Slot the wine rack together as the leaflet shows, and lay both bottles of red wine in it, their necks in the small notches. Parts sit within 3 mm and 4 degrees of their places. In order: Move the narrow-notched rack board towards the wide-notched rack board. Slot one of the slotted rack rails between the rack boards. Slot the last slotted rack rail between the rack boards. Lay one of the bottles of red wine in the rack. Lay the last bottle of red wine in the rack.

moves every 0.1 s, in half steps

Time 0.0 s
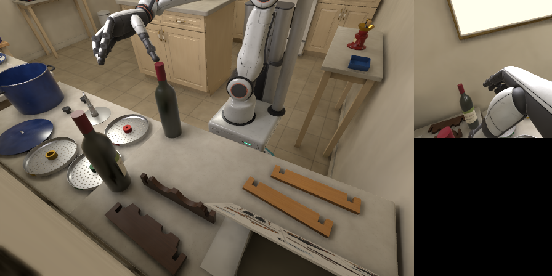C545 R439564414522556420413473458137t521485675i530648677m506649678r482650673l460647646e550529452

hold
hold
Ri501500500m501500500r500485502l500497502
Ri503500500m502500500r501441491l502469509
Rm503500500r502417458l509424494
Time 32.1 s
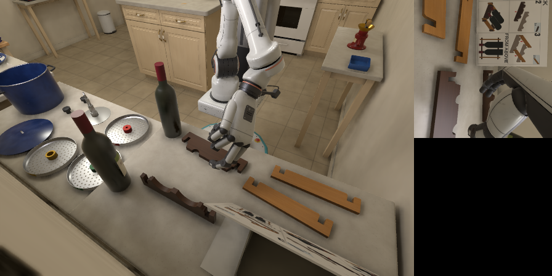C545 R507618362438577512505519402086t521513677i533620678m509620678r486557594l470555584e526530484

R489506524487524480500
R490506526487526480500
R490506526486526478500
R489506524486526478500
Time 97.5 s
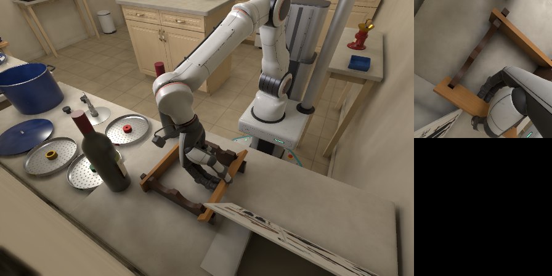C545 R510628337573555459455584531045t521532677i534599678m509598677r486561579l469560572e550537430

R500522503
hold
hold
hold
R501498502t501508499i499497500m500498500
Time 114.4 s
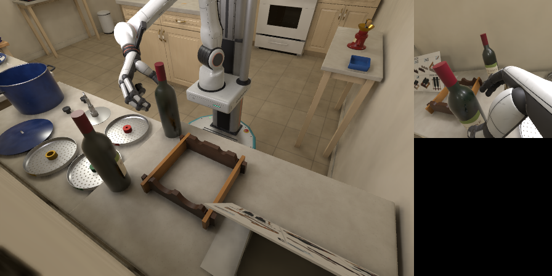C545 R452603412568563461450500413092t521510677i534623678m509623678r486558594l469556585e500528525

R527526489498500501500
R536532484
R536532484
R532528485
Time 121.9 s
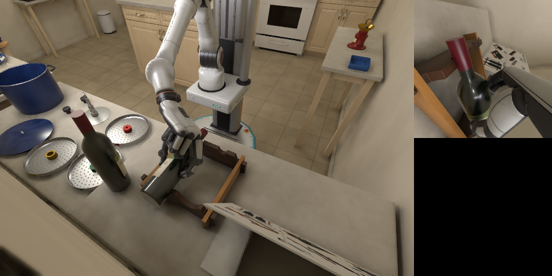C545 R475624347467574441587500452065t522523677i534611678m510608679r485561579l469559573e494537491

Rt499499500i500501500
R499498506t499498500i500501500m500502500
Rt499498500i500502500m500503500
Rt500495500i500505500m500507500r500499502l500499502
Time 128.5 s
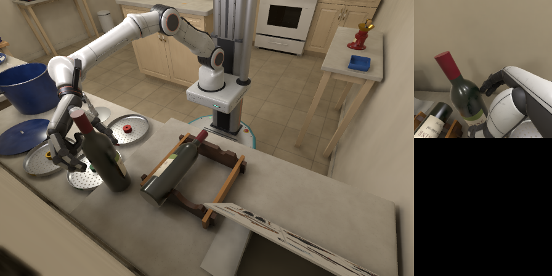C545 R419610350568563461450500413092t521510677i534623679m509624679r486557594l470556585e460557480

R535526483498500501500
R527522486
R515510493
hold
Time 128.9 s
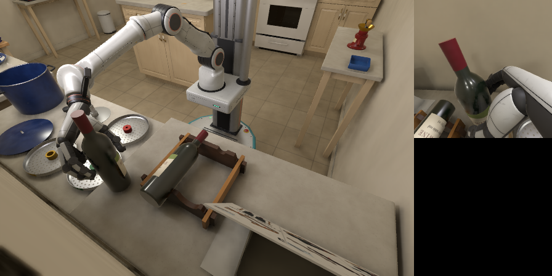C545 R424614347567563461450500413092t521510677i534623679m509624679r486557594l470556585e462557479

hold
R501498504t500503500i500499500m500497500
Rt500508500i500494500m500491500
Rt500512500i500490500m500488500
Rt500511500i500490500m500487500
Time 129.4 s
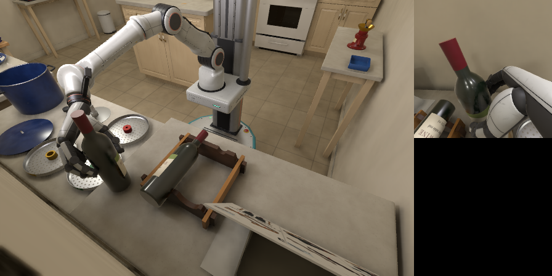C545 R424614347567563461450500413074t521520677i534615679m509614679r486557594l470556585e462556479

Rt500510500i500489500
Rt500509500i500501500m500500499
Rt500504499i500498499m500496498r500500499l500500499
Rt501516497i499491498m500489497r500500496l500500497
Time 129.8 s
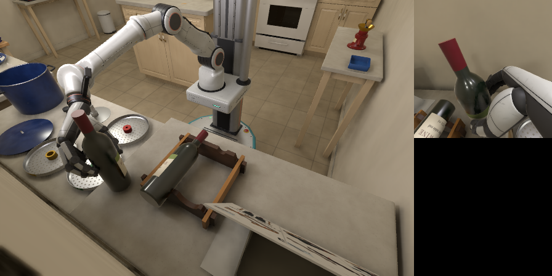C545 R424614347567563461450500413068t522524677i534613678m509613678r486557593l470556584e462556479

Rt502527494i499483497m499482495r500500496l501500496
Rt502531493i498483497m499481495r500500496l501501496
Rt502533493i498482498m500480496r500500496l501501496
Rr500500496l501501497
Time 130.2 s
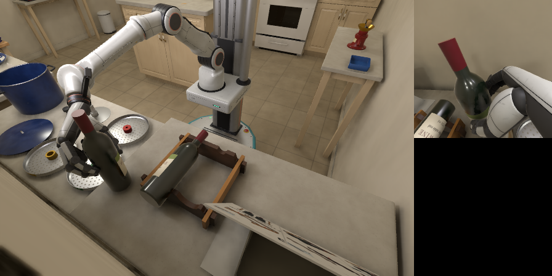C545 R424614347567563461450500413065t522524677i533610678m509610678r486557587l470557579e462557479

Rr500501496l500501497
Rr500501496l500501497
hold
R501494502t502534492r499501496l500501497
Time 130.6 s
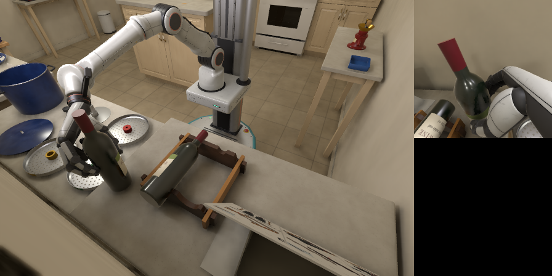C545 R424614347567563461450500413065t522524677i534610678m509610678r486558583l470558575e462556479

R501472502
R504442502
R519406505497498502500i499484497r500502499l500501499
R534384511498494507500t508535493r500502499
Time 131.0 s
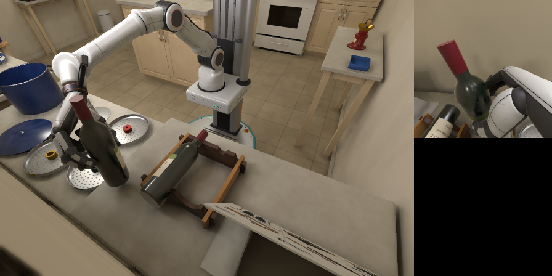C545 R427602347567564461451499413065t517523676i534609678m509610679r486560580l469560573e464554481

R551392511498486517500
R563410509497480525500
R569434507498476530500
R566446507496476531500
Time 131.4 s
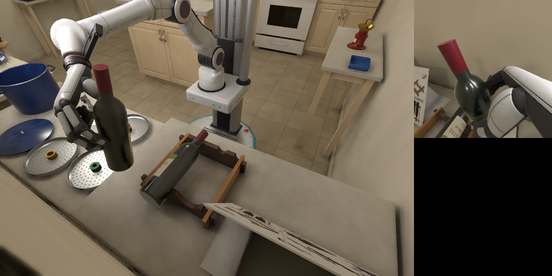C545 R438587349560574469463491408065t519523677i534609678m509610679r486560580l469560573e471548484

R565456505495474529500t508535492m499482495r499501499
R564462504497474528500
R562468502497476528500
R561470500497476528500
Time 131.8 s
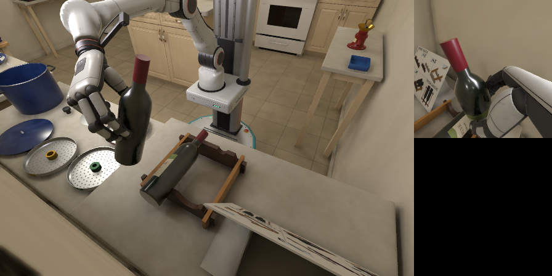C545 R453581349545587477487481403065t522523677i534609678m508609678r485561579l469560573e478544485

R558478500497476528500
R556482500497476528500
R556486500497476528500t503536492
R554490498497476528500
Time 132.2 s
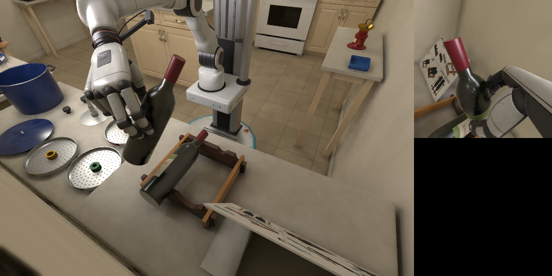C545 R465580348528594482509479403065t523523677i534609678m508608678r485561579l469560573e483543484

R553492497495476529500
R550494496495476529500
R548498496497476528500
R546504494497476528500
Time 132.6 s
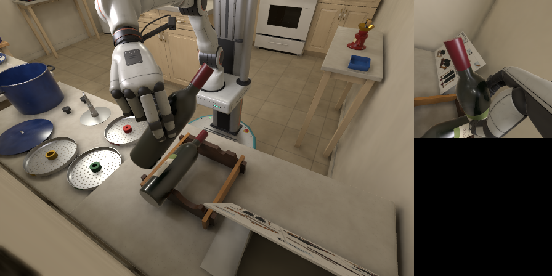C545 R475581347509598483532481407065t523523677i534609678m508608678r485561579l469560573e488542483

R545506493497476528500
R542508492497476528500t501536492m500485496
R538510493497476528500
R537516492497476528500
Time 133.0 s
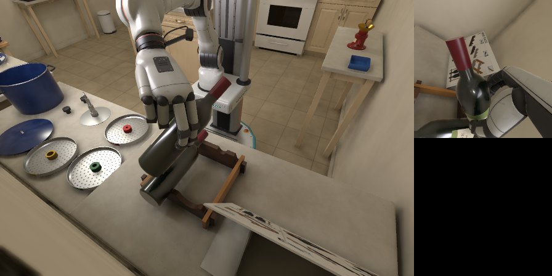C545 R483586344491598481552488415065t524523677i534609678m508608678r485561579l469560573e493542481

R535518490497478528500
R534520491495478529500
R531524491495476529500
R528528491497476528500t499535492m501485496
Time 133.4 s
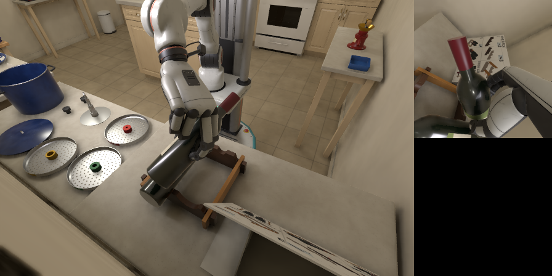C545 R489593340473593475567500426064t524523677i534609678m508608678r485561579l469560573e497542480

R526534487497476528500
R524536489495476529500
R521542488495476529500
R517548489495476529500
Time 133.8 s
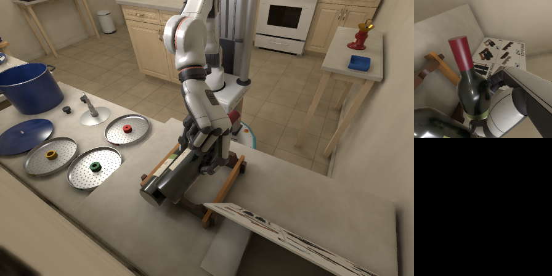C545 R493603336458585466578514439064t523523677i535610678m509608678r485561579l469560573e500543478

R514556492497478528500
R511556494497480525500
R508546497496484521500
R504532502498488514500
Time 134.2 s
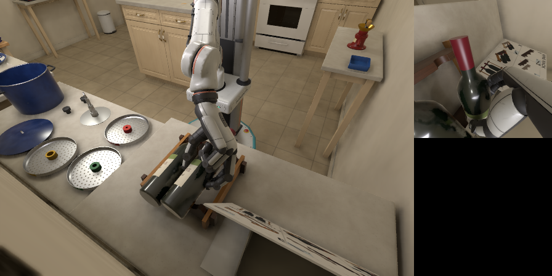C545 R495616334449576459582528450064t524524677i535610678m509608678r485561579l469560573e503544477

R502512506499494506500
R501496504498498501500t498534492i497483497
hold
R501490504
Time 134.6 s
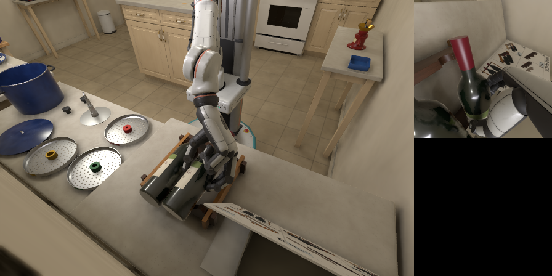C545 R495617334449575457583529451064t523524677i535610678m509608678r485561579l469560573e503544477

hold
R501498507495496504500
R501504512491492507500
R501510517488490507500
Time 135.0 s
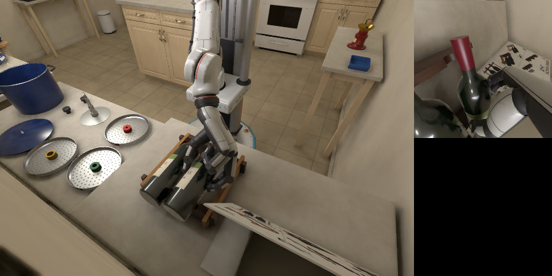C545 R495619335448571452583529453064t523524677i535610678m509609678r485561579l469560573e503543479

R500510516488490507500
R499512511492492503500t497534492i497482497
R501518504t497525495i498487498m500488497
R500510503500500500500t499509499i499495500m500496499
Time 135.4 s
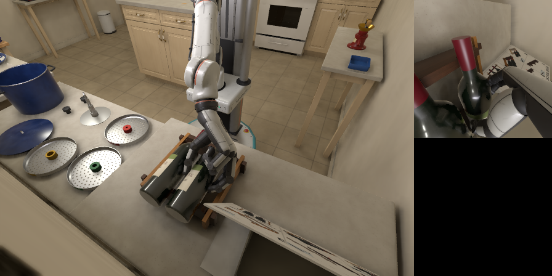C545 R495623335449568447585529456065t522524677i535611678m509609679r485561579l469560573e503541482

Rt501499500i500501500m500499500
Rt501498500m500501500
Rt500497500i500500499
Rt500497500i499500500m500501500
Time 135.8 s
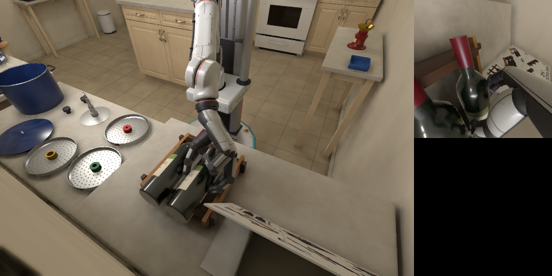C545 R495623336449567447585529455070t523522677i535615678m510612679r485561579l469560573e503541482

Rt500493500i499503500m500504499r500499502l500499502
Rt499495500m500504499l500500504
Rt499498500i499502500r500498508l501498505
Rt499500500i499500500m499500500r500498506l502497508
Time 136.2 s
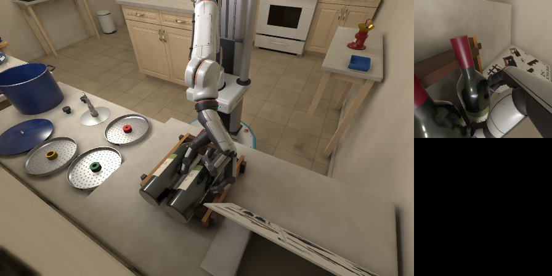C545 R495623336449568447585529455078t522518677i534618678m510616678r486558585l469558578e503541482

Rt499501500i499498500l502497505
Ri500497500r500500503l501498504
Rr500500503l500500503
Rr500500503l500500503
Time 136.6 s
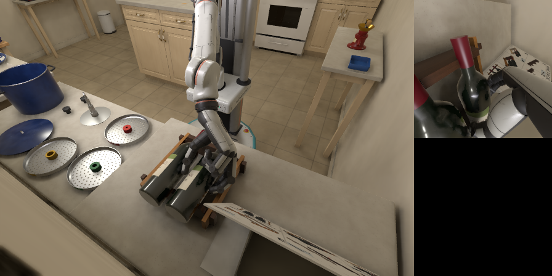C545 R495623336449568447585529456076t522518677i534616678m509615678r486558590l469556584e503541482

R500498503i500498500r500500503
Rr500500503
Rl501500500
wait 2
R498496504
Ri500498499
hold
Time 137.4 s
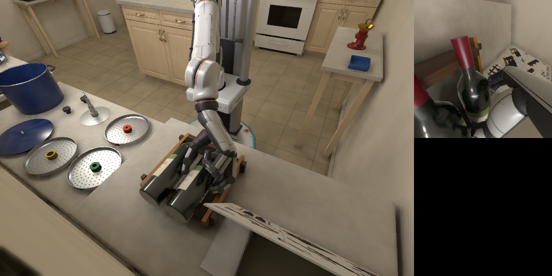C545 R495623336449568447585529456076t522518677i534615678m509615678r486558593l470556585e503541482

hold
Rt500505500i500499500m500494500
Rt500511500i500500501m500489500
Rt500511500m500493500
Rt500501500i500498500m500499499
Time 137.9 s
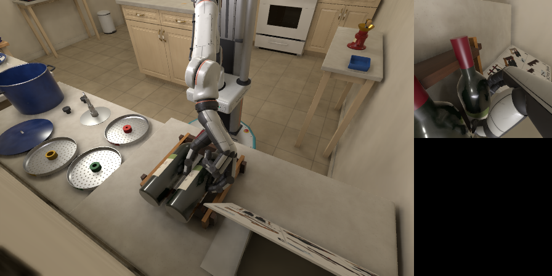C545 R495623336449568447585529456067t522525677i534616678m509611679r486558593l470556585e503541482

Rt501511498i499491499m500493497r500500498l500500497
Rt501524495i499485498m500486496r500500496l501500496
Rt502530493i498483498m500483496r500500496
Rr500500496l501501496
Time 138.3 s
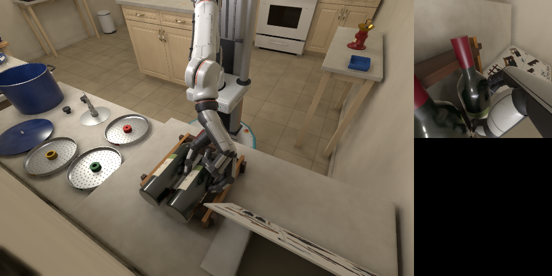C545 R495623336449568447585529456064t522527676i534614678m509610678r486557590l470556581e503541482

Rt502531493i498481498m500481496r500500496
Rr500501496l501501497
Rr500501496l500501497
hold
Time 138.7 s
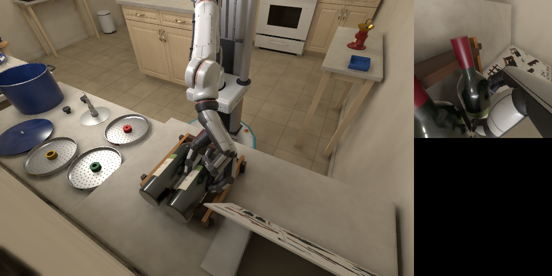C545 R495623336449568447585529456063t522527676i534613678m509610678r486558585l470557577e503541482

Rr500501496l500501497
R496498501
R495498497r499501497l500501497
R493498495t501516497i499491499m500491498r500500499l500500499
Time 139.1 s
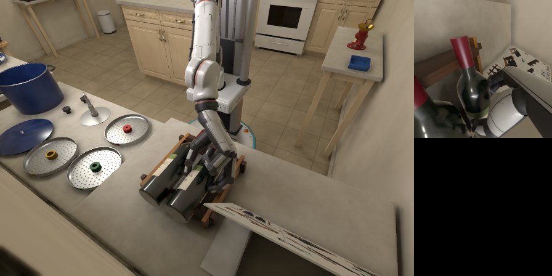C545 R495623336449568447585529456063t522527676i534613678m509609678r486559581l469559573e503541481

Rt499500500i500501500m499500500r500500502l500499502
Rt499499500m500501500
R496498501t499499500i500502500m500502500
Rt500499500i500502500m500502500
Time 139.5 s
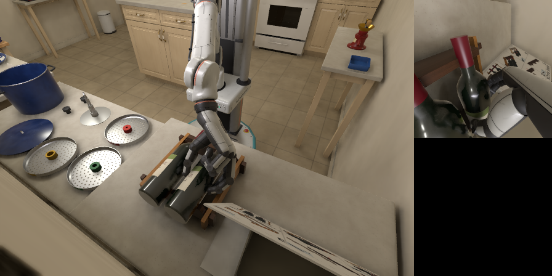C545 R494623335449568447585529456068t522525677i534615678m508612678r486559583l469558575e503542481

Rt500498500i500502500m500502500
Rt500494500i499504500m500504500r500499503l501500502
Ri499502500r500497505
Ri500499500m500501500r500497505l500499502
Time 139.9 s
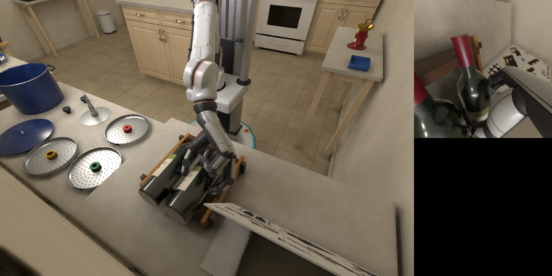C545 R494623335449568447585529456077t522520677i533619678m508616678r486557586l469558577e503542481

Ri500497500r500498504l500499502
Ri500496500r500500503l500499502
Rr500500503l500500502
Rr500501502l501500502
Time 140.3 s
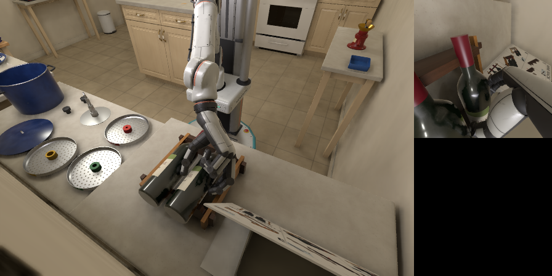C545 R494623335449568447585529456076t522519677i534616678m508615678r486556590l469556579e503542481

Rr500501502l501500502
Rr500501502l500500502
Rt500505500i500500499m500494500l500499504
Rt500511500i500500499m500489500
Rt500511500i500501500m501488500
